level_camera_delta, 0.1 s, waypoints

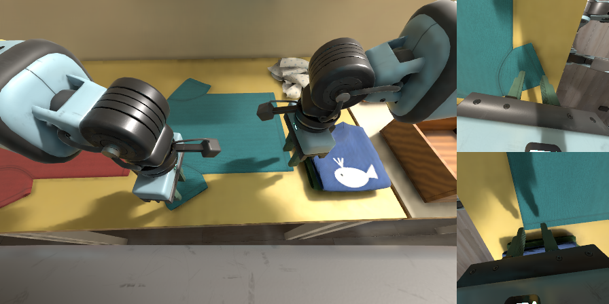R 150 352 212, 1 100 0, -11 0 99, 32. L -109 354 132, 0 100 0, -7 0 -100, 32. Base. Head 0 58. Camera 397, 0 85 53, 100 0 0

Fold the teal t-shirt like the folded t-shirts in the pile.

R499509499500510501500 L502506494500489500500 B500500500 E500499
